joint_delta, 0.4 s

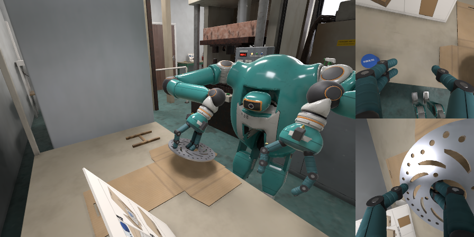R joints 85 44 -70 115 -140 101 100, 532 -107 97, 65 -20 -73, -70 20 -68, 32, tips 0 -22 145, 12 27 147, -12 27 147. L joints 59 69 -34 124 -116 83 -31, 501 224 128, 50 -14 -85, -7 -99 12, 71, tips 0 44 145, 12 -44 147, -12 -44 147. Torso joints 466. Base. Camera 932 314 447, -63 -68 -37, -72 69 -3

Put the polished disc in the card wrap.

R513503463494504474522522t500485501i500509499m500509499 L497499498499498498500501t500500500i500500500m500500500 T501
